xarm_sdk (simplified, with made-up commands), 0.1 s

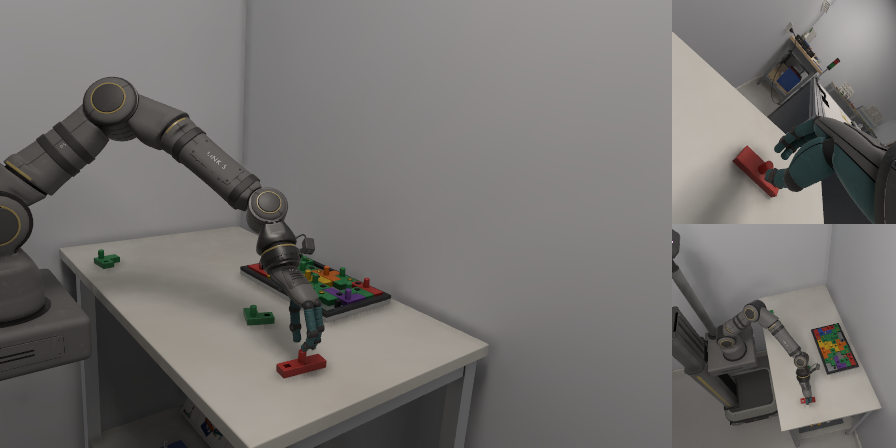R 410 -378 52, -1 -8 -100, -12 -99 8, 22, tips 12 22 105, 20 57 105, 5 57 105. Base. Camera -58 -972 435, 64 73 -25, 76 -64 7
arm.set_servo_cartesian([409.7, -377.7, 52.2, 175.5, 0.0, -7.2])
arm.set_gripper_position(237)
arm.move_thumb(12.2, 21.8, 104.7)
arm.move_index(19.8, 56.8, 105.2)
arm.move_middle(5.5, 57.0, 105.0)
base.move(0.0, 0.0, 0.0)

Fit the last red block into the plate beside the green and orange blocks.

arm.set_servo_cartesian([410.5, -377.5, 43.9, 175.5, 0.0, -7.1])
arm.set_gripper_position(170)
arm.move_thumb(12.2, 27.8, 104.7)
arm.move_index(19.8, 52.7, 105.2)
arm.move_middle(5.5, 52.0, 105.0)
